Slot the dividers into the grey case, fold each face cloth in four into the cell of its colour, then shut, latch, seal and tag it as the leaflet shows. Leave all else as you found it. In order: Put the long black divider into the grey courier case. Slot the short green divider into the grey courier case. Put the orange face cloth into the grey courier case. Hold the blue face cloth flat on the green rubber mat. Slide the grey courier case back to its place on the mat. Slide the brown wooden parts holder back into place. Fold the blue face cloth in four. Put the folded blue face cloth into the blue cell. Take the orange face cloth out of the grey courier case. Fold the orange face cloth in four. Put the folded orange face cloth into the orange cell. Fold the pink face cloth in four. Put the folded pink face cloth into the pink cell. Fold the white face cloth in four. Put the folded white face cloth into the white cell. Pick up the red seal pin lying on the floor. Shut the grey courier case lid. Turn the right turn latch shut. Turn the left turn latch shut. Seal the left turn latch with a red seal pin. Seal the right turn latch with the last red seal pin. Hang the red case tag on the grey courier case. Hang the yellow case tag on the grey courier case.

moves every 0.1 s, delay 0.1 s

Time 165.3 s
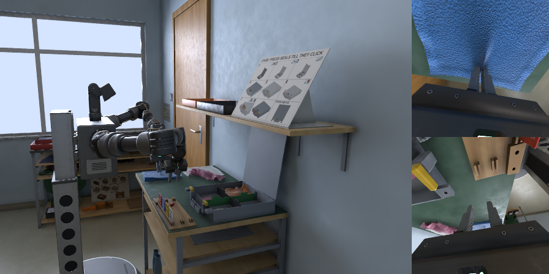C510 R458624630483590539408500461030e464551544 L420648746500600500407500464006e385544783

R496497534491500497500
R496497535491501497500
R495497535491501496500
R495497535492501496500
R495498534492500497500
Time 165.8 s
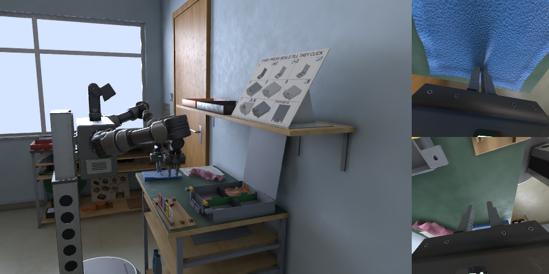C510 R455623646489596526408500462030e472543569 L420648746500600500407500464006e385544783

R493500534493500498500
R490503533494501498500e499489554
R488505534494501497500
R488505533495500497500
R488505533495500498500
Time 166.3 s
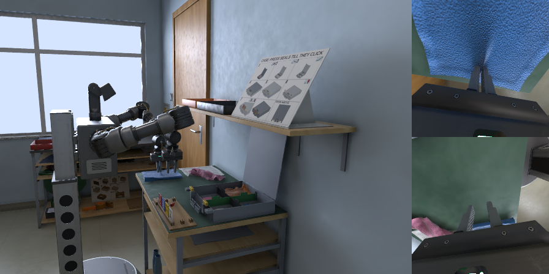C510 R451623663494599514407500463030e472536598 L420648746500600500407500464006e385544783

R489505533495501498500
R489505534495501498500
R489505533495500498500
R489505529495500498500
R491504524496501498500
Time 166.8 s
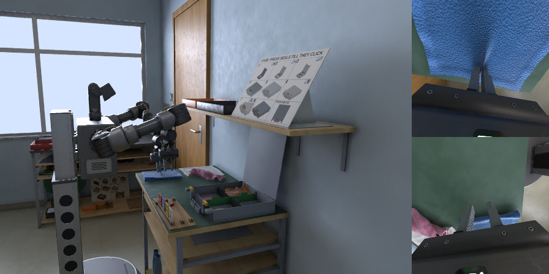C510 R444625681498600505407500464030e467536623 L420648746500600500407500464006e385544783

R494503517e487497524
R497502511499500499500e491497514
R499501505
R500500502
hold
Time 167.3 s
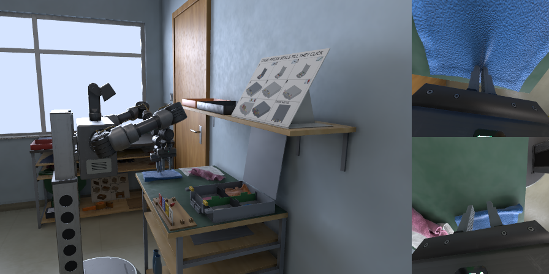C510 R441627689500600500407500464030e461536635 L420648746500600500407500464006e385544783

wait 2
L500504502
L500503502
L499501503
L499499504
L498499506500500500497
L497499507
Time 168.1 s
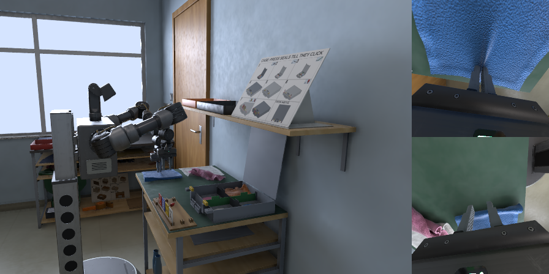C510 R441627689500600500407500464030e461536634 L420647746500600500407500464005e384544783

L496499508
L496500508501500500509e493505507
L497500508500500500497e492508508
L497501508e491509509
L497501509500500500497
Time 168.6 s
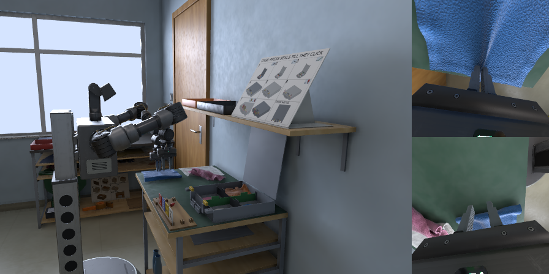C510 R441627689500600500407500464030e461536634 L418647751500600500407500464004e380547788

L496500509
L497500507
L498500506
L499501505500499500509
L499500503
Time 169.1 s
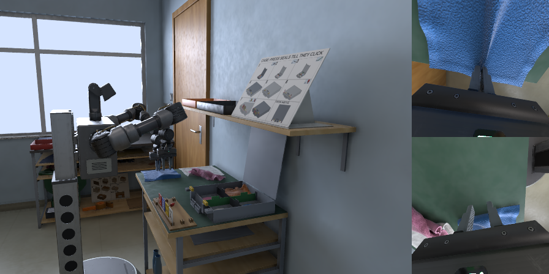C510 R441627689500600500407500464030e461536634 L416647754500600500406500465003e377547789

L499500501
hold
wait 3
L499500498
L499499497
hold
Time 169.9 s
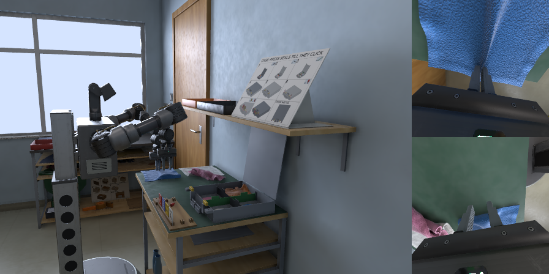C510 R441627689500600500407500464030e461536634 L416647755500600500407500464004e376547790

hold
hold
R499501503499500500508
R498502506
R495503512
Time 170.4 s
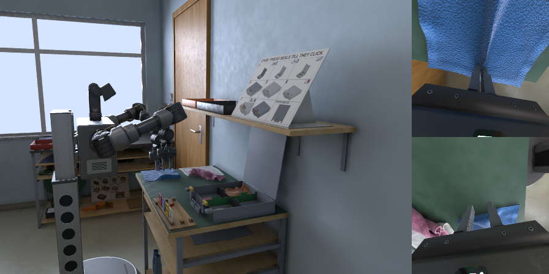C510 R441627690500600500407500464030e461536635 L416647754500600500407500464004e376547790

R493504518
R490505523
R489506526
R489506528
R489508528
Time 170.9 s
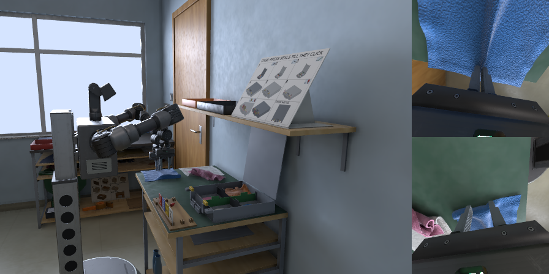C510 R436630702500600499407500464038e454539647 L416647754500600500407500464004e377547790

R490511526
R491514523
R494516517
R495516513
R497513508
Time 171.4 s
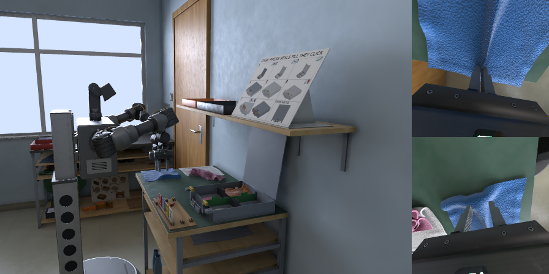C510 R432636712500600499407500464038e448544656 L416647754500600500407500464004e377547790

R498508505
R500504502
hold
hold
hold
hold
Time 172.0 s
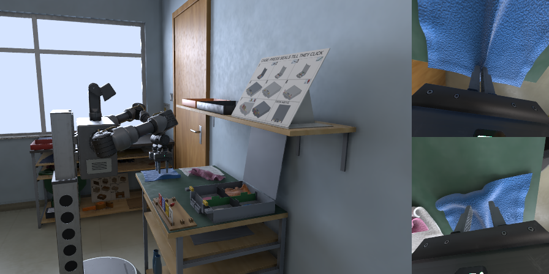C510 R431639714500600500407500464038e447548659 L416647754500600500407500464004e377547790

hold
R499499499
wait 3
R500501500
R500503501
R499505502
R499506503
